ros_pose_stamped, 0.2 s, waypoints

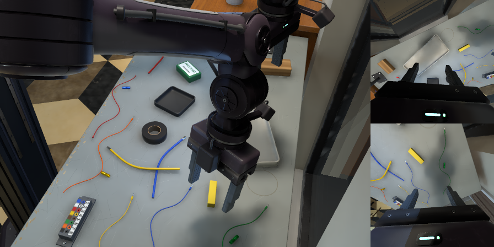R 486 -152 138, -10 -18 -98, 86 -51 0, 73. L 536 97 234, 2 1 -100, -48 -88 -1, 69. Base. Camera 545 -538 699, -19 67 -71, 96 27 0
right_pose: {position: {x: 0.4861, y: -0.1521, z: 0.1375}, orientation: {x: 0.864, y: 0.493, z: -0.091, w: 0.055}}
right_gripper: {position: 0.0730}
left_pose: {position: {x: 0.5357, y: 0.0967, z: 0.2343}, orientation: {x: -0.969, y: 0.245, z: -0.007, w: 0.005}}
left_gripper: {position: 0.0687}
base: {forward: 0.0000, left: 0.0000, turn_left: 0.000}

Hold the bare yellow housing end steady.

right_pose: {position: {x: 0.4927, y: -0.1525, z: 0.1288}, orientation: {x: 0.863, y: 0.493, z: -0.092, w: 0.051}}
right_gripper: {position: 0.0330}
left_pose: {position: {x: 0.5147, y: 0.0800, z: 0.2145}, orientation: {x: -0.924, y: 0.382, z: -0.008, w: 0.009}}
left_gripper: {position: 0.0287}
base: {forward: 0.0000, left: 0.0002, turn_left: 0.000}
